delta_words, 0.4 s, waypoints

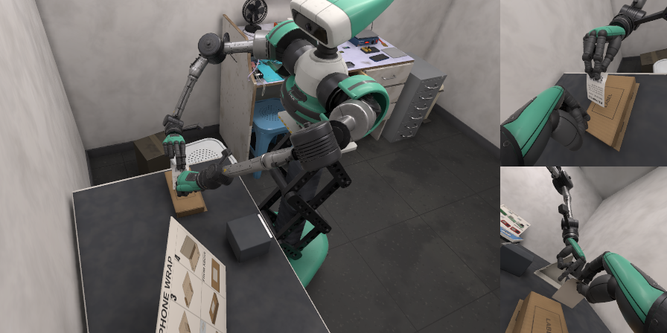R -172 858 870, 16 57 -80, 12 -82 -56, 0, tips 15 42 123, 24 53 126, 7 54 124, -10 43 56, -22 42 51. L -128 887 781, -5 98 19, 94 11 -32, 0, tips 21 -44 80, 18 -48 124, 6 -43 74, -10 -40 66, -22 -39 59. Base. Camera 995, 6 69 72, 100 -9 0

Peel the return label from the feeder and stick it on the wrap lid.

R right 8 down 6 near 5 tipaway 1 ccw 10t502509497i498494497m499494496r500500500l500500500 L right 0 tipaway 0t500500501i499500500m500500500r500500501l500500501 B500500500
